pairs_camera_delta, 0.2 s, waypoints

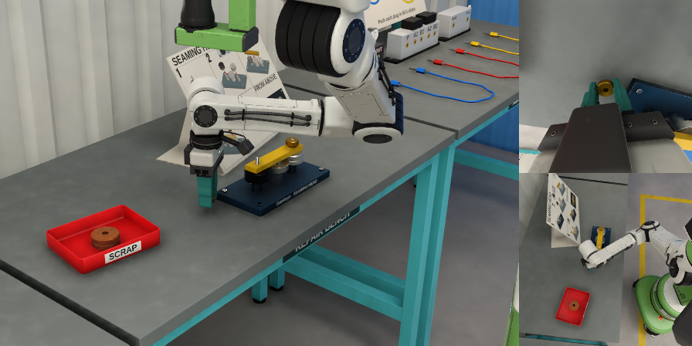R -110 51 1665, -1 90 43, 19 -42 89, 30. Base. Camera 797, 1 -90 -43

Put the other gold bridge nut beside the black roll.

position x=+2 y=-28 z=-13 rotation rx=+0.3 ry=-21.7 rz=-10.3 grip=-10 | base forward=+0 left=+0 turn_left=+0.0
